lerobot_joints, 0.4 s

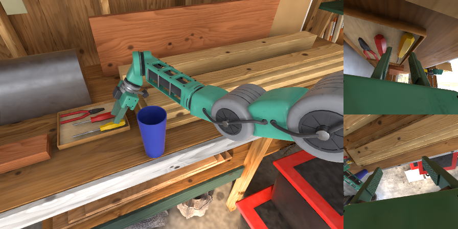R joints -22 70 41 11 123 150 -51, 608 28 1555, 8 13 -99, 22 -97 -11, 104. L joints 35 31 14 45 -2 -97 -77, 457 705 1135, -15 52 -84, -96 -28 0, 42. Torso joints 616. Camera -116 552 1649, 74 -9 -67, -12 -99 0
{"right_j1.pos": -21.6, "right_j2.pos": 69.6, "right_j3.pos": 40.7, "right_j4.pos": 10.6, "right_j5.pos": 123.4, "right_j6.pos": 150.4, "right_j7.pos": -50.7, "right_grip.pos": 100, "left_j1.pos": 34.8, "left_j2.pos": 30.7, "left_j3.pos": 14.5, "left_j4.pos": 45.5, "left_j5.pos": -2.2, "left_j6.pos": -96.6, "left_j7.pos": -77.0, "left_grip.pos": 40, "t1.pos": 615.7}

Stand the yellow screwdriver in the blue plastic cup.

{"right_j1.pos": -21.6, "right_j2.pos": 69.6, "right_j3.pos": 40.6, "right_j4.pos": 10.6, "right_j5.pos": 123.4, "right_j6.pos": 150.3, "right_j7.pos": -50.6, "right_grip.pos": 100, "left_j1.pos": 34.3, "left_j2.pos": 33.3, "left_j3.pos": 12.3, "left_j4.pos": 42.2, "left_j5.pos": -3.7, "left_j6.pos": -93.8, "left_j7.pos": -76.3, "left_grip.pos": 40, "t1.pos": 615.7}
